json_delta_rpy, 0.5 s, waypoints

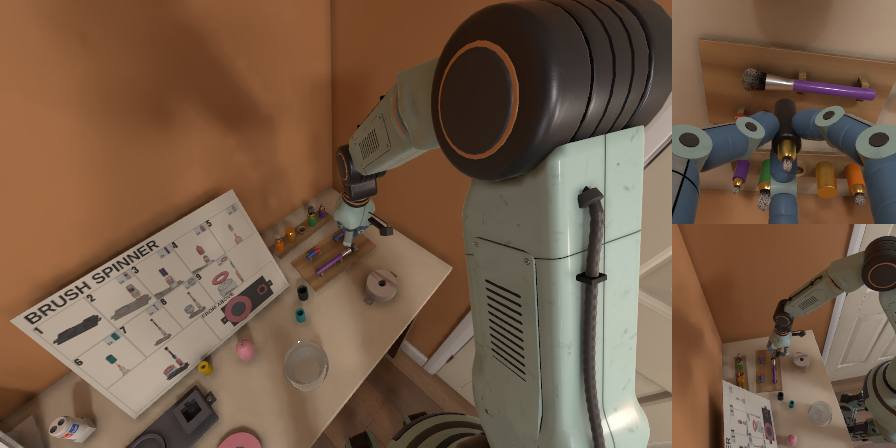R 475 28 143, 12 0 -99, -1 100 0, 12, tips 0 -12 146, 13 7 146, -13 7 147. Base. Camera 46 189 728, 62 -18 -77, -28 -96 0

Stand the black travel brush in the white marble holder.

{"arm": {"position": {"x": -92.1, "y": -64.0, "z": -11.1}, "rotation": {"roll": -0.5, "pitch": 6.7, "yaw": 0.0}, "grip": 0.00, "thumb": {"thumb_x": 0.0, "thumb_y": 14.0, "thumb_z": -8.0}, "index": {"index_x": -19.0, "index_y": -10.0, "index_z": -12.0}, "middle": {"middle_x": 20.0, "middle_y": -10.0, "middle_z": -12.0}}, "base": {"forward": -0.1, "left": 0.1, "turn_left": 0.0}}
